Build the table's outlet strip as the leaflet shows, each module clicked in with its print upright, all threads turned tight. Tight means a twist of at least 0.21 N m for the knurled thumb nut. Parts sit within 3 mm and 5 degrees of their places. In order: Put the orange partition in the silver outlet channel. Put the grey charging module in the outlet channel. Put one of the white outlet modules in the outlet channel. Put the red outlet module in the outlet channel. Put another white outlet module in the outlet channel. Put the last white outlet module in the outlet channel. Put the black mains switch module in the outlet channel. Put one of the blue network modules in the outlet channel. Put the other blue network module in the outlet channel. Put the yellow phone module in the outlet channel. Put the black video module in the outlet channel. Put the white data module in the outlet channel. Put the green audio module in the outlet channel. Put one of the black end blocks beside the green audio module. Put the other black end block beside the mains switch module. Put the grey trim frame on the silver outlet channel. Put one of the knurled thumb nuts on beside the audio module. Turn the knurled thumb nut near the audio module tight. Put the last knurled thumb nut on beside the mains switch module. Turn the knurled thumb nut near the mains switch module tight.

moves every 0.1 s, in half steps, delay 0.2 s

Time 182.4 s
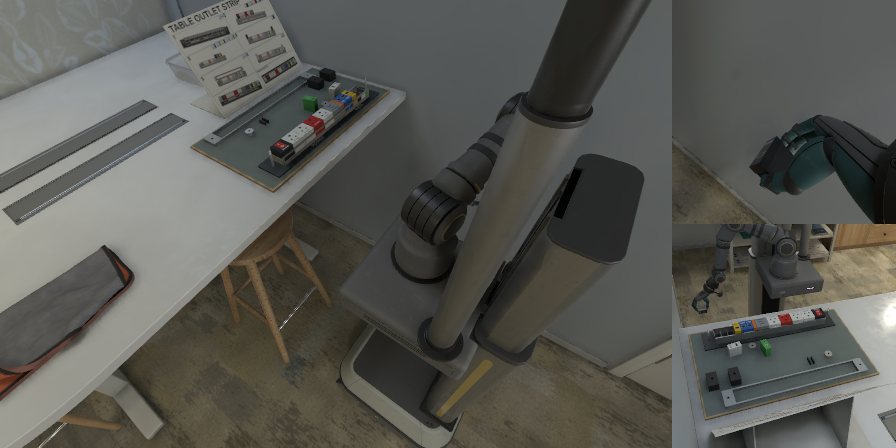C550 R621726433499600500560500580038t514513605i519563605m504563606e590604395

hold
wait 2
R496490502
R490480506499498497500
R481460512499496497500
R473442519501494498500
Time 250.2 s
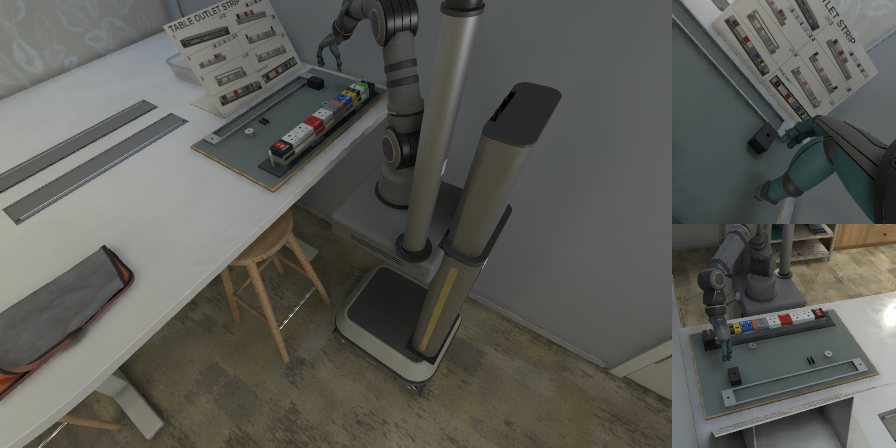C550 R486633533503600503420501559064t513501605i518577605m503578605e528571442

R462520517498500503500
R483522509498500503500
hold
hold
hold
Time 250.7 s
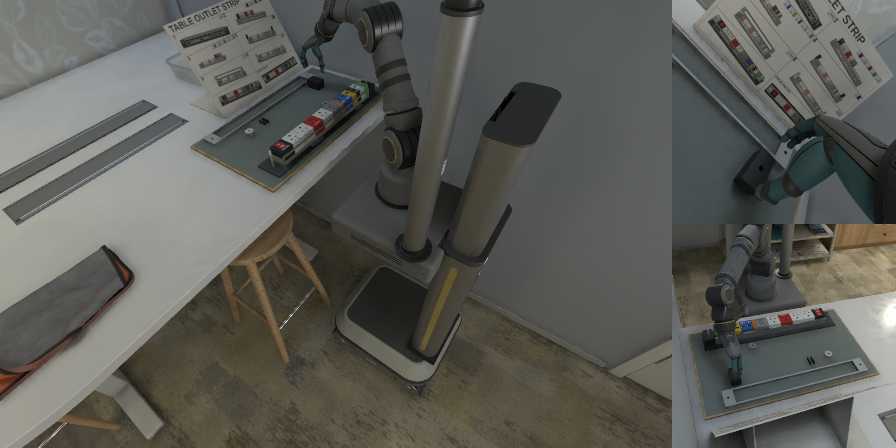C550 R473636537501600500420500560064t513501605i518577605m503578605e522577451

hold
R500500500
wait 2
R500518500
R500536500
R500548500
R500546500
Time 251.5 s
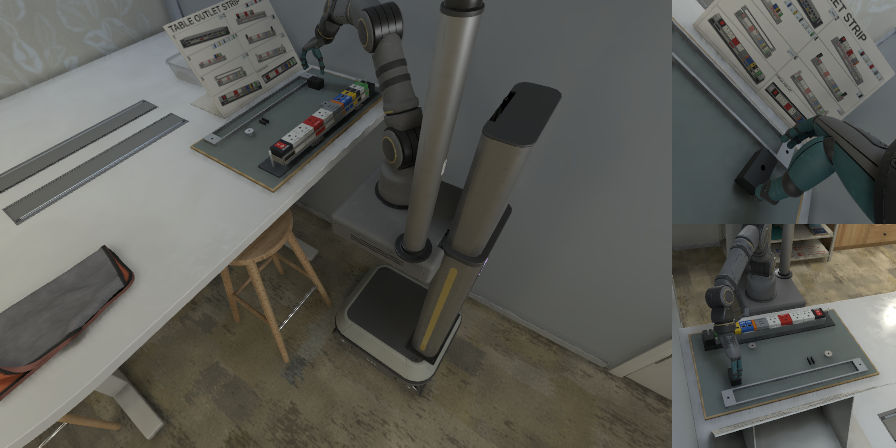C550 R473638537500600500420500560064t513501605i518577605m503578605e522577451

R500538500
R500528500
R500516500
R500508500
hold
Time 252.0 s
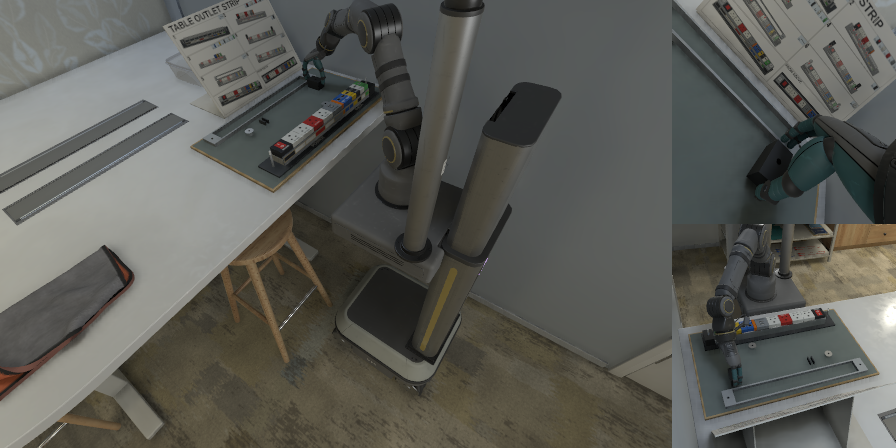C550 R473646537500600500420500560064t513501605i518577605m503578605e521578453

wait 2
Rt500502500i500498500m501497500
Rt500504500i500496500m501495500
Rt500504500i500496500
Rt500504500i500496500m500495500
Rt500504500i500496500m500495500
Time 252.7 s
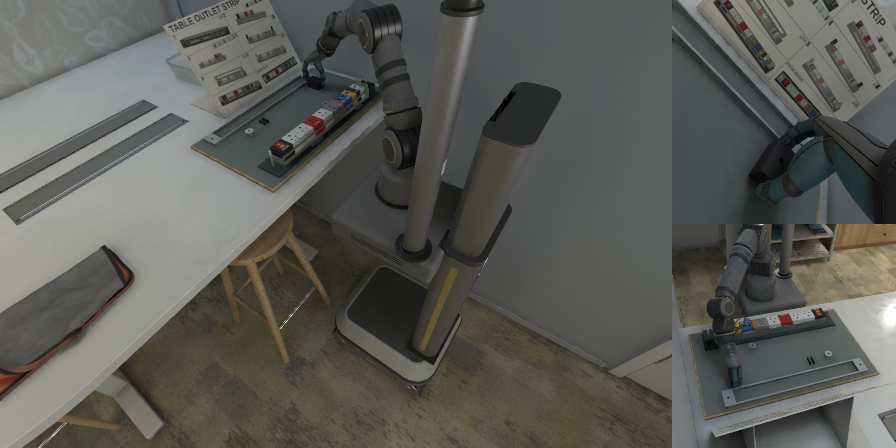C550 R473647537500600500420500560060t513503605i517575605m504576605e521579453

Rt500504500i500496500m500495500
Rt500504500i500496500m500495500
Rt500499500i500495500m499500500
Rt499500500i501500500m500499500
Rt500512499i500494499m500496499
